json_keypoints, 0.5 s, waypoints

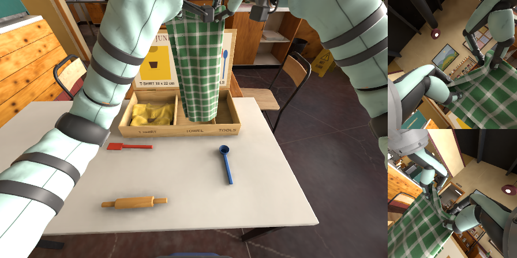R 637 -54 1225, 53 44 -72, 56 46 69, 0, tips 15 27 104, 21 39 105, 3 39 105. L 642 32 1230, 72 -4 -69, -69 4 -72, 0, tips 13 -26 104, 19 -37 104, 4 -37 104. Base. Head 0 36. Camera 190 -1 1296, 67 0 -74, 0 -100 0
{"right": {"points": [573.6, -106.7, 1312.0, 631.8, -58.4, 1218.3, 643.0, -49.2, 1232.1], "thumb": [14.8, 26.9, 104.3], "index": [21.3, 39.5, 104.7], "middle": [3.3, 38.7, 105.5]}, "left": {"points": [555.4, 36.9, 1313.8, 634.6, 32.2, 1223.2, 648.5, 31.5, 1237.6], "thumb": [13.2, -25.8, 104.4], "index": [19.2, -36.8, 103.7], "middle": [3.6, -36.7, 104.4]}, "base": [0.0, 0.0, 0.000], "head": [-0.001, 0.620]}

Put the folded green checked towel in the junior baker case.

{"right": {"points": [592.1, -108.3, 1311.1, 651.1, -62.8, 1216.5, 662.6, -53.7, 1230.1], "thumb": [13.6, 39.5, 99.9], "index": [16.8, 30.6, 101.0], "middle": [4.0, 33.2, 102.3]}, "left": {"points": [574.6, 36.6, 1314.7, 653.9, 31.6, 1224.1, 668.3, 30.8, 1239.3], "thumb": [13.6, -38.6, 100.7], "index": [16.0, -29.6, 100.0], "middle": [4.0, -33.1, 102.3]}, "base": [0.2, -0.5, 0.000], "head": [-0.001, 0.622]}
